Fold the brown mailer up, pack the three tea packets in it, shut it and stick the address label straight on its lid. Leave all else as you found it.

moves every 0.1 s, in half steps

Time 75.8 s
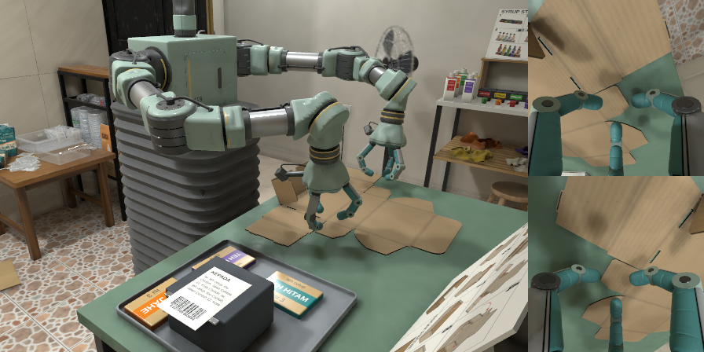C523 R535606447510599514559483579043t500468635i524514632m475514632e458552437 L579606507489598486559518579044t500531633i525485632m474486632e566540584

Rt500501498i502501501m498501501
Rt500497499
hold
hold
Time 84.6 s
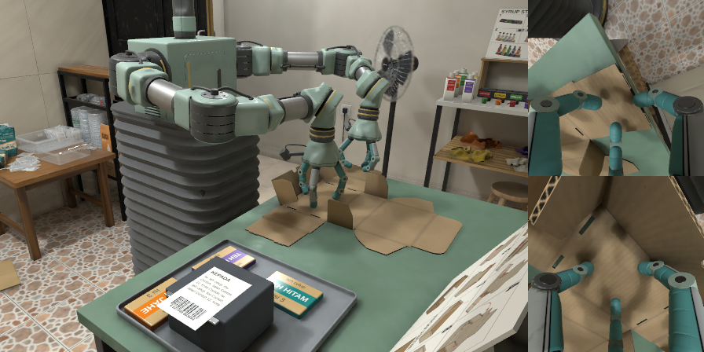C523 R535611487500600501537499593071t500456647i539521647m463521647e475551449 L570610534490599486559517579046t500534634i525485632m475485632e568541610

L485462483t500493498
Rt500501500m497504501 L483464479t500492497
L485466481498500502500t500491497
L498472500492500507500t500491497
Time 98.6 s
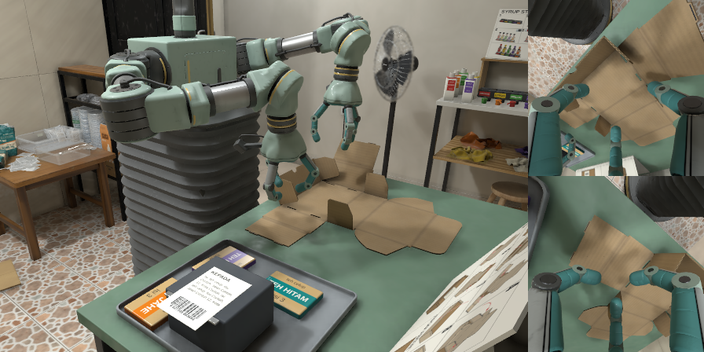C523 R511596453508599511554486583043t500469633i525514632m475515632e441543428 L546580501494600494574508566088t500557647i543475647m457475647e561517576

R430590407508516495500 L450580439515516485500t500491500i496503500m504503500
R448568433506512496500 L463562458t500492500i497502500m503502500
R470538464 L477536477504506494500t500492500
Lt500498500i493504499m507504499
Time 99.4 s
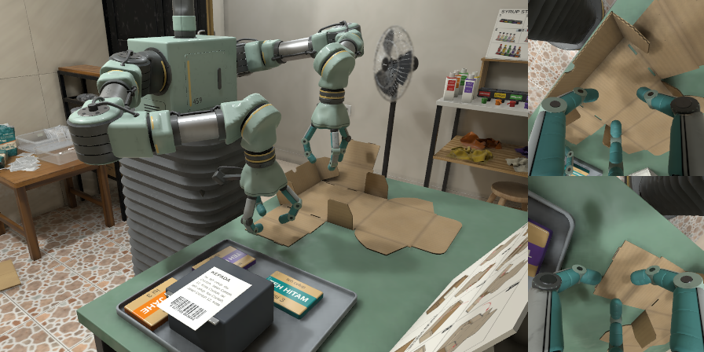C523 R503607443511598514559482579044t500469633i527515632m474515632e427553426 L540589494500600500579500562061t500542646i532482646m468482645e557522562

hold
R500504504 L500520504
R502508506 L502544506
R502514506 L502564506
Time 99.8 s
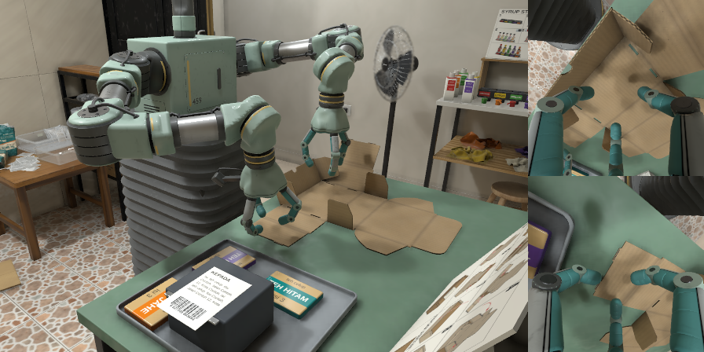C523 R503607443511598514559482579044t500469633i527515632m474515632e427553426 L540592494500600500579500562071t500543646i538478646m462478646e557523562

R502516504 L502572504
R502516504 L502574504
R502516506 L502572504
R502516506 L500562504
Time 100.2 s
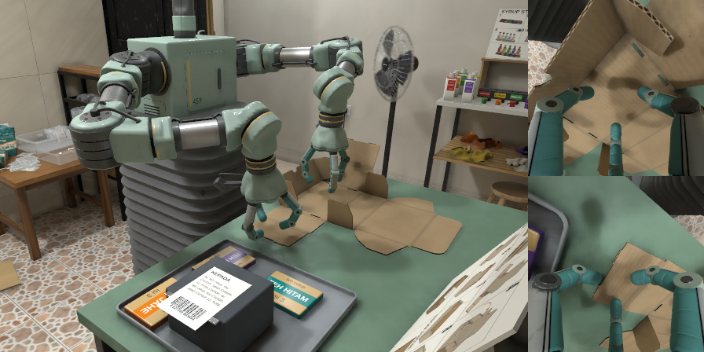C523 R504610443511598514559482579044t500469633i527515632m474515632e427555426 L541603494500600500579500562071t500543646i538478646m462478646e558532562

R502516506 L500552504
R502516506 L500544504
R502516508 L500536502
L500526502
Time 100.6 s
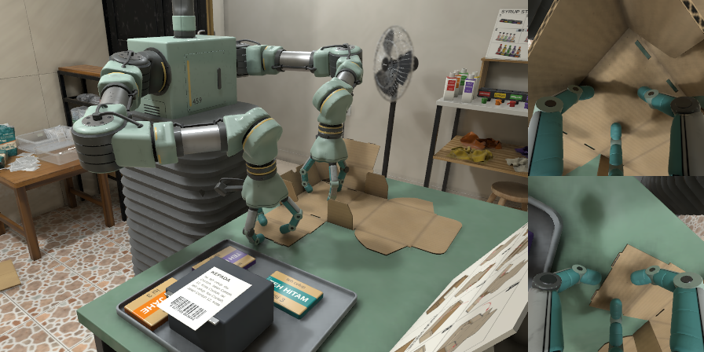C523 R504613444511598514559482579044t500469633i527515632m474515632e428557427 L541611494500600500579500562071t500544646i538479646m463479646e558537561

R504506506
R509502511 Lm499499501
R515502517
R513500519
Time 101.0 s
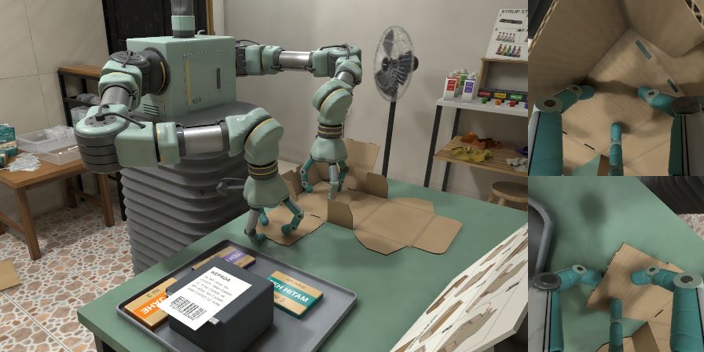C523 R505614445511598514559482579044t500470632i527515632m474515632e429557427 L541611494500600499579500562071t500544646i539479646m463479646e558537561

R509498515 Li499498502
R505492510500500500500 Lm498498502
R505488510 Lt500501501
R505482508
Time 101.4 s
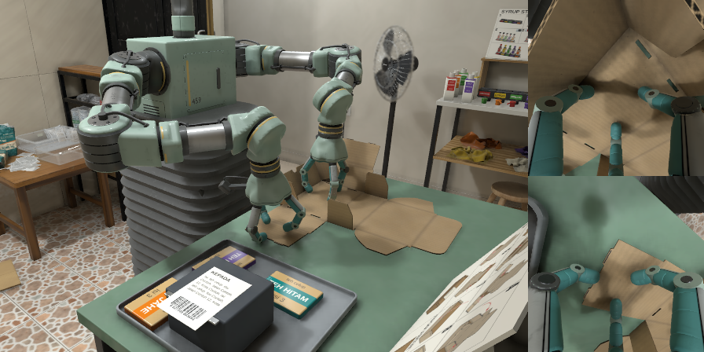C523 R506613446511599513559483579046t500467634i527515632m474515632e430557427 L541610494500600499579501562071t500544646i539479646m463479646e558537561

R505476508t500503499 Lm497498502
R505470510t500504498 Li499497502
R507466512t500505498 Li498497502m496497502
R509464517t500506497 L500522506m496497501
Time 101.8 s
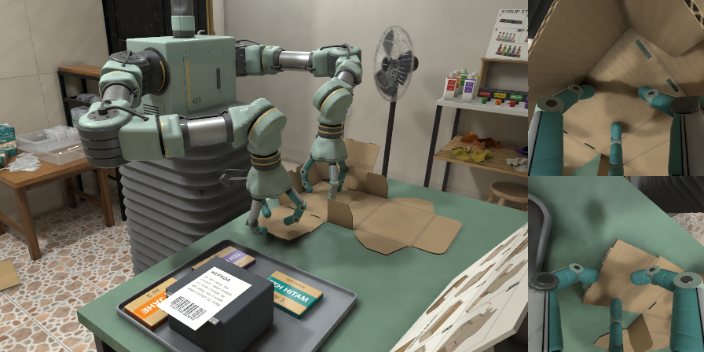C523 R506609447511599513559483579047t500466634i527515632m474515632e431555427 L541610494500600499579501562071t500544647i539479647m463479647e558537561

R513462519t500507497 Li498496502
R515464523t500508497 Lm496496501
R516466525t500508497 Lm495496501
Rt500509497 Li498495501
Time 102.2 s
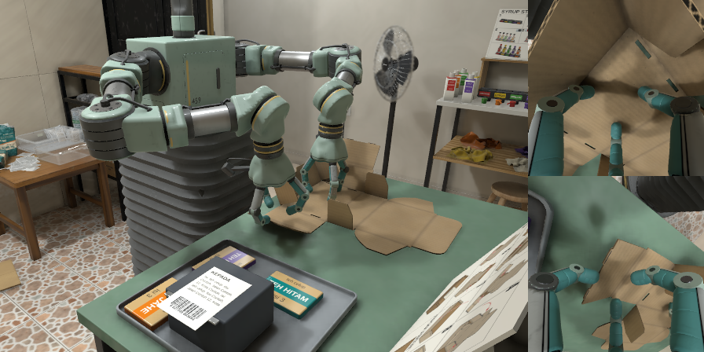C523 R508604449511599513559483579046t500467633i527515632m474515632e433551427 L541610494499600500579501561071t500544647i538479647m463479647e558537561

R511486517 Lm495495501
Rt500509498
hold
hold
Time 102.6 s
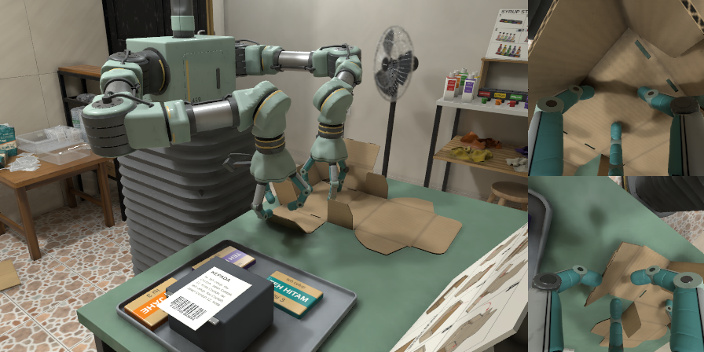C523 R508602449511599513559483579043t500471631i527515632m474515632e434550427 L541610494500600500579501561071t500543647i538479646m463479646e558537561

Rt500505500 Lm494495501
Rt500504501 Li498495501
hold
Rt500503501
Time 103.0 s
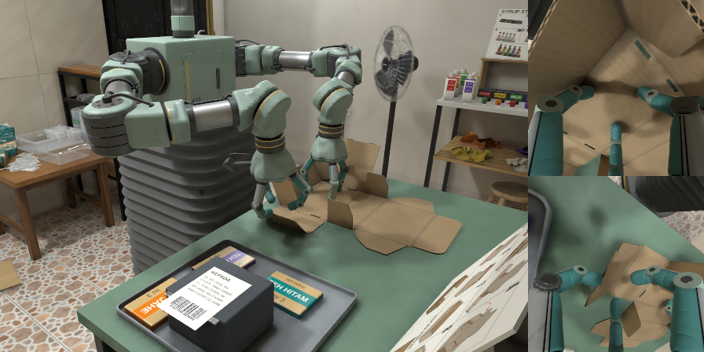C523 R508602449511599513559483579043t500471631i527515632m474515632e434550427 L541610494500600500579501561071t500543647i538478646m463479646e558537561

Rt500503501 Lm494494501
R496502498506500496500t500503502
R483498481515500491500 Lt500502500
R474506468521500485500 Lm493494501
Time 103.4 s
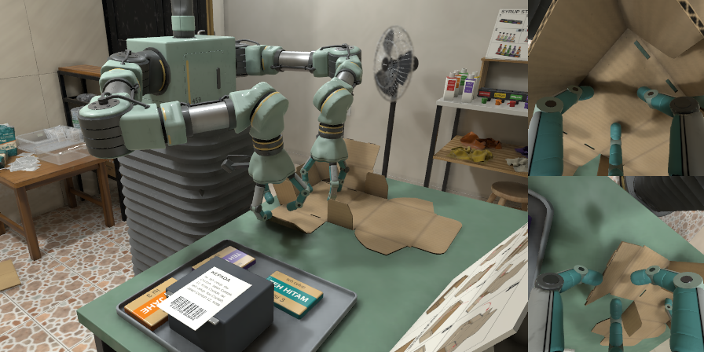C523 R507602448513598517559479578043t500472633i527515632m474515632e432550427 L541610494500600500579501561071t500543646i538478646m463478646e558537561

R470520462525500482500t500502500 Li498495502
R476536468521500483500t500498500
R487550483517500487500t500496499 Lt500503501
R502544504 Lt500503501
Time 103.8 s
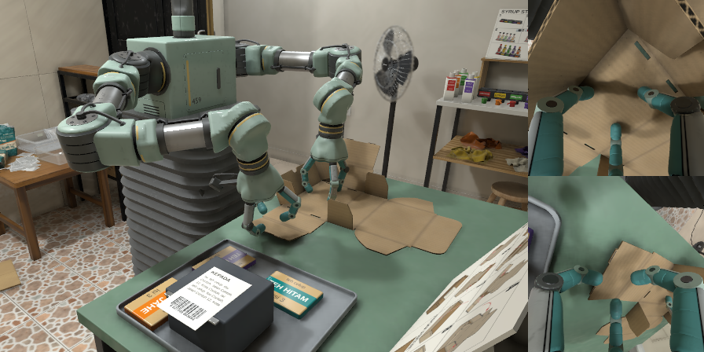C523 R504608444521594528556466575044t500471633i527515632m474515632e422556426 L541610494499600500579501561072t500543647i538478647m462478646e558537562

R516530525506500494500
R528494538504500496500t500499500 Li499495502
R533458546 L500522504500498498500
R537430550 Lm494496502
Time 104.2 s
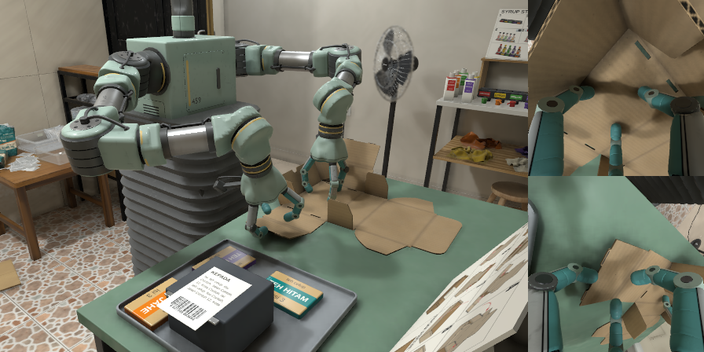C523 R507607448523593529556463574048t500464633i527515632m474515632e424558426 L541610494499600500579500561072t500544647i538479647m461478646e558537561

R541416557t500505499 Lt500503500i500495501
R544416563504498498500t500509499 Lt500502500
R546420567506498498500t500509500
R548428565506500496500t500507500 Li500493501
